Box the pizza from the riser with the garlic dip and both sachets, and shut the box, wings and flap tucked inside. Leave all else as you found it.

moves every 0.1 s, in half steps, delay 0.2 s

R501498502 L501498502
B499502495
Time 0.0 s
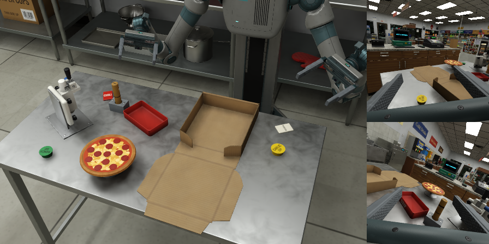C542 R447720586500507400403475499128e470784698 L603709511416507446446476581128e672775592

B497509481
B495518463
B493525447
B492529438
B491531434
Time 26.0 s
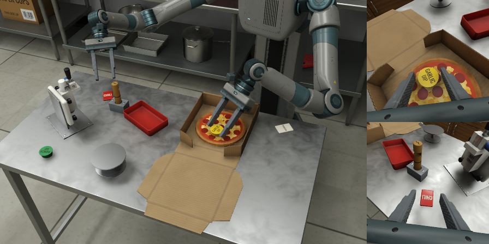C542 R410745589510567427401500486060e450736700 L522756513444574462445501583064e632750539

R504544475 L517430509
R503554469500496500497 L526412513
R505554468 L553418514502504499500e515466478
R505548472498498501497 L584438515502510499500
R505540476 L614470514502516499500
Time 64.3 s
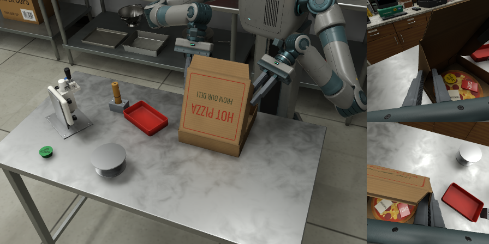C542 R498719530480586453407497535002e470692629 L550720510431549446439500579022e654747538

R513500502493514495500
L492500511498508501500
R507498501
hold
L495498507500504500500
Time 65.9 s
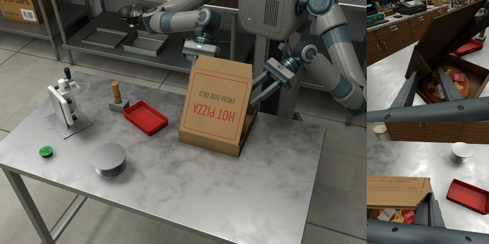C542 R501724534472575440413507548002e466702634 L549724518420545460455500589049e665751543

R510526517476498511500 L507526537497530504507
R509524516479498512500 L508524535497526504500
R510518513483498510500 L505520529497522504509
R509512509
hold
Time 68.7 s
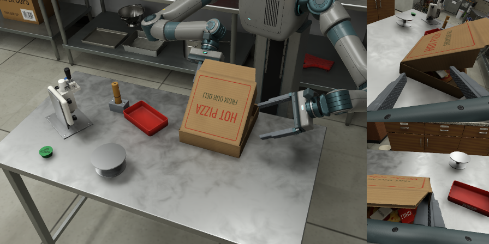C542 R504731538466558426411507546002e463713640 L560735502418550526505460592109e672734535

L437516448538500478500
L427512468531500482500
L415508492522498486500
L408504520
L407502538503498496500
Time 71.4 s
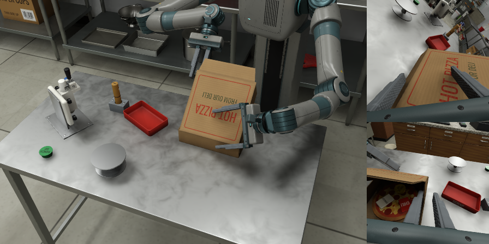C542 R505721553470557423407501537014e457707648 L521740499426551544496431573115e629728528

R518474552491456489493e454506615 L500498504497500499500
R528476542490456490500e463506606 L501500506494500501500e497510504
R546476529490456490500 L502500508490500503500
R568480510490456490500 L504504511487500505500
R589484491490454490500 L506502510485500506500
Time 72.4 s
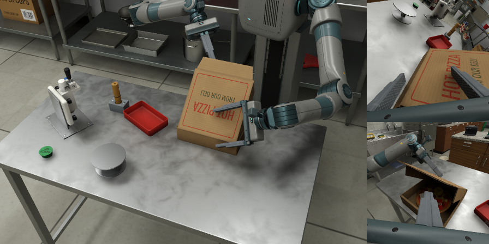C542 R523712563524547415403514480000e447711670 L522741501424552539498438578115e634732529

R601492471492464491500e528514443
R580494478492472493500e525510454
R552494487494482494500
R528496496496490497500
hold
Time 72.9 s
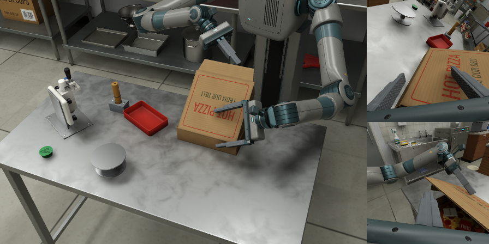C542 R548711555553540425415519450000e453714658 L522741501423552537499442582115e635733530

R502498503
hold
hold
R496486493
R493476483
R491470475
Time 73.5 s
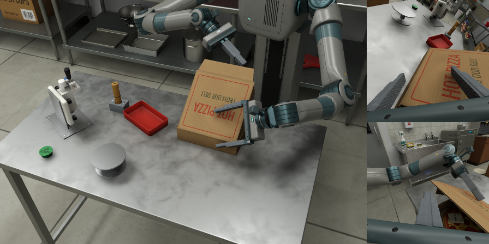C542 R552711554557538427418519446000e454714656 L522741501423552537500442582115e635733530

R490476474
R488488475
R491504480
R493518488
R496530493
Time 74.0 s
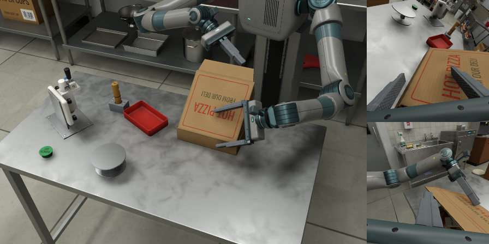C542 R550707549557538427418519446000e454711653 L522741501423552537500442582115e635733530

R496538497
R498540501
R498538505
R498540505
R497542504e501522511
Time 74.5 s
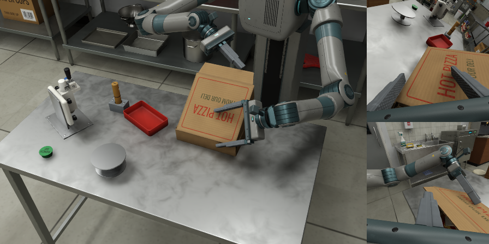C542 R550711548557537427418519446000e455714654 L522741501423552536500442582115e635733530

R497542502
R497542499
R496544497
R495546496
R494546494
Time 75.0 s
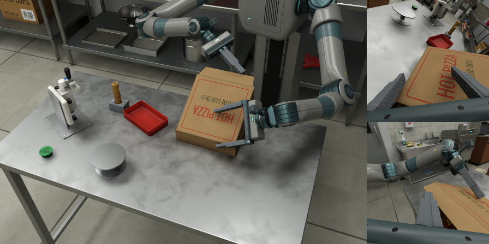C542 R550717550558537427419519445000e455719657 L522741501423553536500444583116e635733530

R494546494
R494548494
R494550494
R493550492e505524509
R493548492497500504500e504518507 L501500506497500502500
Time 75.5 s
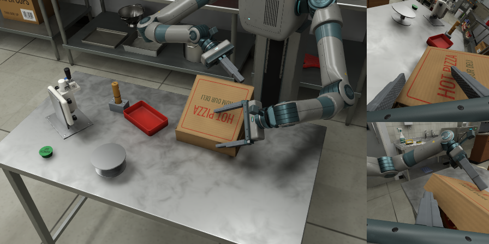C542 R550727549557537427418519446000e456725658 L522742501423553536500443582115e635733530

R492544491493498508500 L501500506491500505500
R492538491490494515500 L501502506488500507500
R493536492486492519500 L501502506486500508500
R493528492483490523500 L501504506483500507500
R492522493481488527500 L501504506482500508500
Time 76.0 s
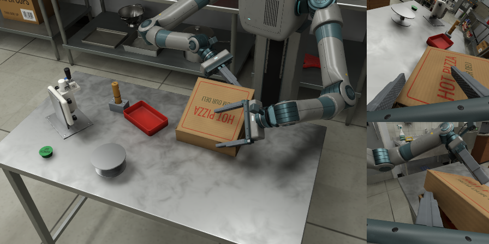C542 R549737547557537427418515444000e457729660 L522742502422552534501446584115e637734530

R493516495480486530500 L501506506480500509500
R493512495478486531500 L502508508478500510500
R496510497478486531500 L501510506480500509500
R498508501477486529500e492476498 L503510505482500508500
R500502504480488525500e491478500 L502516503483500507500
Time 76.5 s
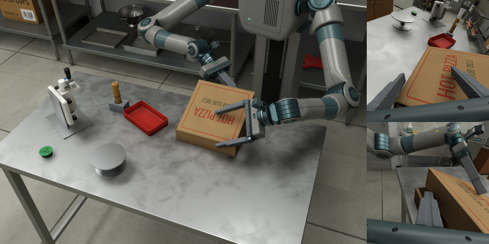C542 R548741545557538427423492436000e456727660 L522743502419552527504459591115e641738532

R500498504483492519500 L501522502484500504500
L499524503484500504500
R499494503494498506500 L498522501486502503500
L499522503488502502500
hold
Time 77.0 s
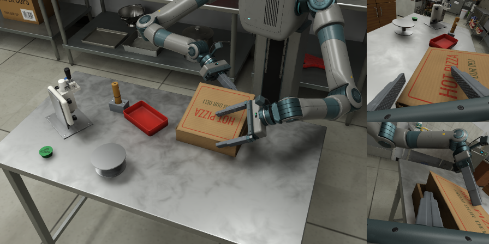C542 R548743546557538427431473433000e455724660 L523744503415549522505468594115e645741534

L499518503494500497500
R499492498
L499518503
R499492498
R502490503499500498500 L499518503493502495500
R505488513501502497500 L499520503491502496500
R512486525502502495500 L499522503487500498500
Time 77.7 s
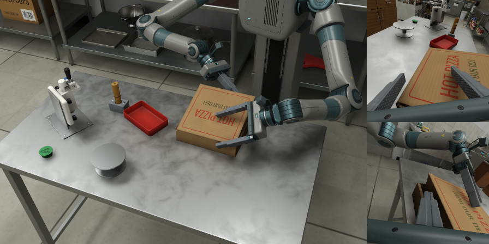C542 R548743546557538427432472432000e455723660 L522745502414547520506471595116e646743535

R515484535503504494500 L499520503486500499500
R519478542504506491500 L499518503486500499500
R521470546510508485500 L498510501487500501500
R519464542512508484500 L501508502489500501500
R517466534512508484500e498504505 L501510502491500500500
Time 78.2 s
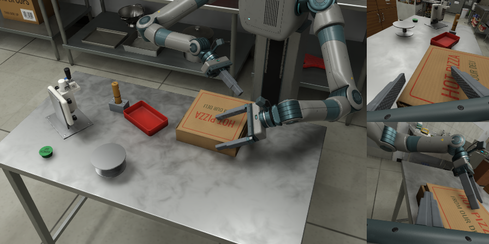C542 R549742550557538427430475433000e455726662 L522747502414547518507475597115e647744535

R511474524508506489500
hold
hold
R502498503 L498506501497500499500
hold
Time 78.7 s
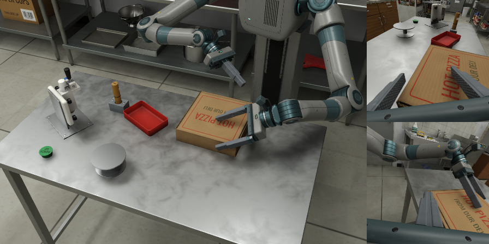C542 R553736557556538426425486436000e455728664 L522748502413547516507480598115e648745536

hold
hold
L501506502
L501506502496500497500
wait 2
R486492503502504499510 L500488500503502496500
R464486506506508499515 L504470500506502494500
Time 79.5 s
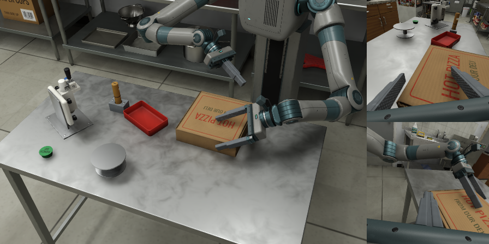C542 R553736557556538426425487436000e455728664 L522748502413547516507480598115e648745536

R435476511509512500500 L517444497507500492500
R415468516513516499510 L536424498504496491494
R401462519514520501500e461436549 L565416498494488490500
R394462520517522502510e462432551 L591420499485484490497
R392462520517524502500e465432552 L609422498478480489500
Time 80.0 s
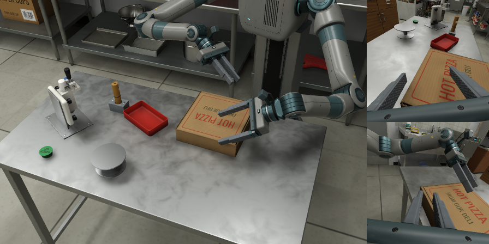C542 R542732558551542425420491440025e452724668 L526740501415550517505477597109e648740533

R392462519517524502511e469436552 L614426498476480490494
R390460520516522500500e476440550 L612428499476480490500
R390460520516522500510e477440552 L605432499477480492500
R393462521516522500500 L585446500482484492500
R397464521514522501504 L563458501487488493500
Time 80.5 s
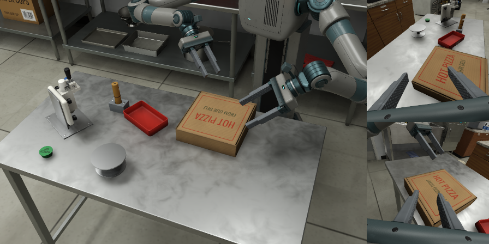C542 R520724562539551423412496453056e445710679 L547724500418557496490492599100e668729532

R413470517513518502500 L535476501
R433478512510514501500 L516488500
R461484508
hold
L502498503498500501500
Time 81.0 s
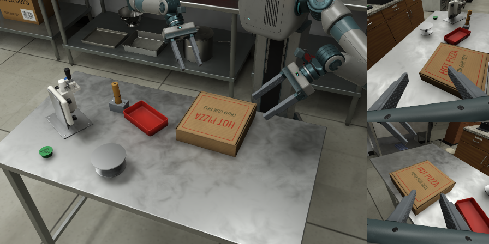C542 R503719565529558424407500464060e442701687 L557718500420559487483500599100e679722533

hold
hold
hold
hold
hold
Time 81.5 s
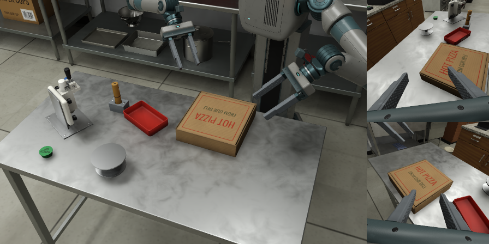C542 R500718565528559424406500466060e441700688 L558718500420559486483500599100e680722534

hold
hold
hold
hold
hold
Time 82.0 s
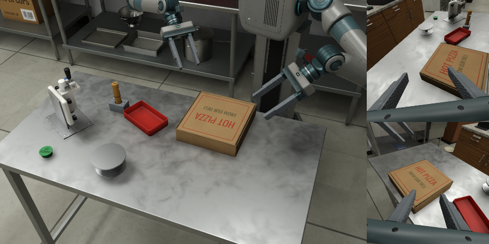C542 R500718565528559424406500466060e441700688 L558718500420559486483500599100e680722534

hold
hold
hold
hold
hold
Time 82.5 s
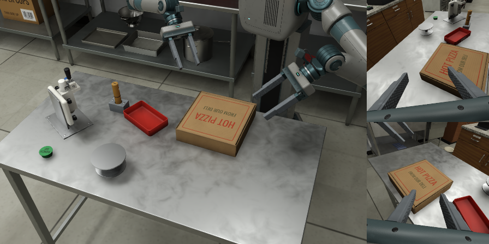C542 R500718565528559424406500466060e441700688 L558718500420559486483500599100e680722534

done
